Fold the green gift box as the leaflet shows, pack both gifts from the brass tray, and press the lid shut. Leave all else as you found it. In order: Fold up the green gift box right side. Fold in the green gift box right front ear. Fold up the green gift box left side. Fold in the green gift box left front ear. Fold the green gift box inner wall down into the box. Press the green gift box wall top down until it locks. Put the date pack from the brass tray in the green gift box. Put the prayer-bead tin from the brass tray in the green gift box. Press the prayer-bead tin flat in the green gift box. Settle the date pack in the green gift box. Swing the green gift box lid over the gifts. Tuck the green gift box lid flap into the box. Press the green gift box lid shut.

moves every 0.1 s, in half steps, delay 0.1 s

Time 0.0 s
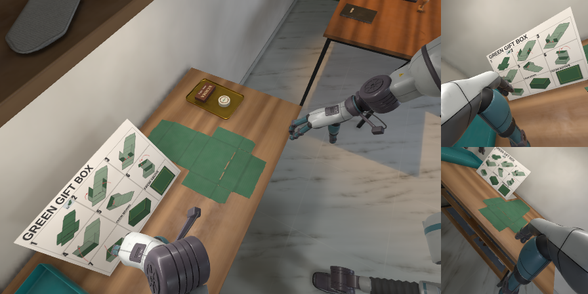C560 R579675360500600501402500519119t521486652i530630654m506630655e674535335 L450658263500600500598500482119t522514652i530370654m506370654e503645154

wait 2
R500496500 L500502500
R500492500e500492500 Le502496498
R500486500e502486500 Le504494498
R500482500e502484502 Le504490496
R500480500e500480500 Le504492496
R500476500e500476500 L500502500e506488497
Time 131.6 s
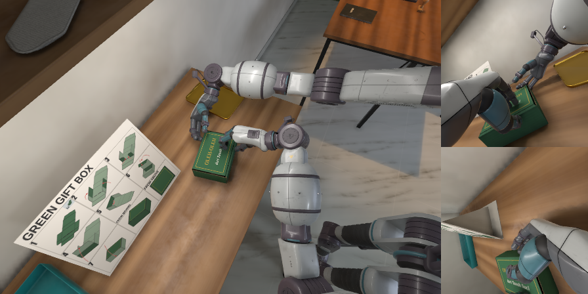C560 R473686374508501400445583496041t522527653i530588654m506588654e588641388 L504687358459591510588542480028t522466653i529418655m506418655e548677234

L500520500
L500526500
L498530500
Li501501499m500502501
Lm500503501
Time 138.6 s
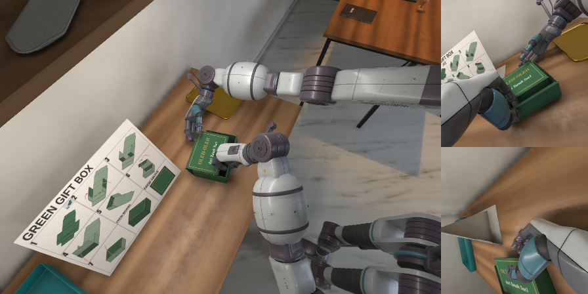C560 R467689375508502400445583497040t522527653i530588654m506588655e577635383 L501691339498600500597502475003t522451650i529430653m506427652e547677226

Li500512495
Lt502484494i500513495
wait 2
Rm500503499
R498500502 L498506500t501491497i500507498m500502500
R498496502 L498500500t500500499i500501500m500500499
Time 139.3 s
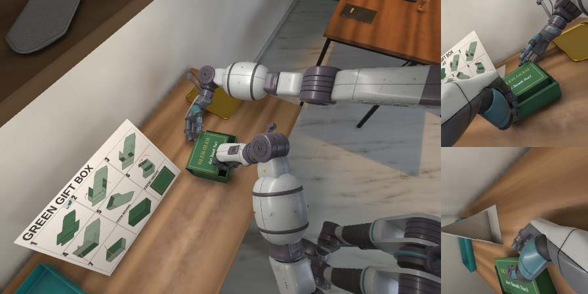C560 R467689375508502400445583497040t522527653i530588654m506587654e577635383 L501691339499600500597501475001t522451650i530430653m506429652e547677226

R498494502m500504501 L498496500t500501500i500499500m500499500
R498492502 L500492498
R498492500 L508486497502500504500i500501499
Rm500499500 L518478496505500514500i500501500
Rm500498500 L525478494508500525500t500503500i500497500m500496500e504502474
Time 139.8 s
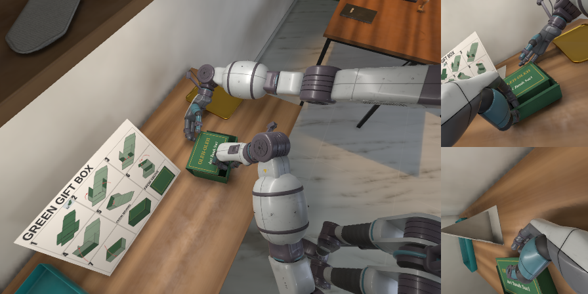C560 R466688376508501400445583497042t522527653i530588654m506591654e577636384 L502689339497600500597503475005t522453650i530428653m506427652e547677226

L523484492509500531500t500509501i500492500m500493501e505504466
L521494494509500535500t499511502i500491501m500493502e507504463
Rm500499500 L520502496509500535500t499509502m500495502
L514504497508500527500i500497501
R502502500 L508504497t500503501m500498501
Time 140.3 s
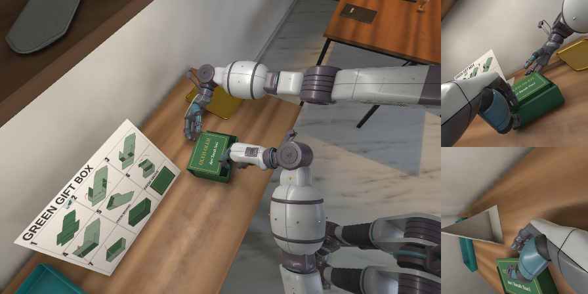C560 R466687375508501400445583496041t522528653i530588654m506589654e577635383 L506685338470595508592531476024t521464652i530419654m506419654e549678218

L502502498502500504500
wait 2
L500502500i500499500
hold
R500500500
R500498500
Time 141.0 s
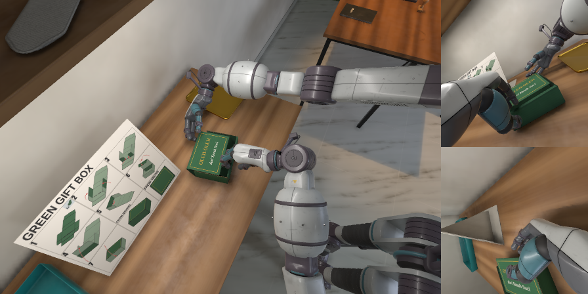C560 R467688375508501400445583496041t522528653i530588654m506588654e577636384 L507686338467594509591534476028t521466653i530418654m506418654e550678216

hold
hold
hold
L508506503500498502500
L514512505500498504500
L512520505
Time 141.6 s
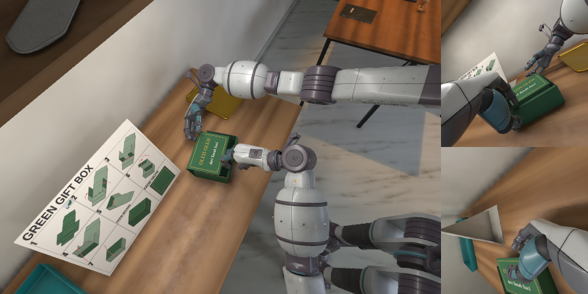C560 R467687375508501400445583496041t522528653i530588654m506588654e578636384 L507686338466594509591535477028t521466653i530418654m506418654e550679216

L504522502
L498524500
L498530500
R500504500
L498528500m499500502
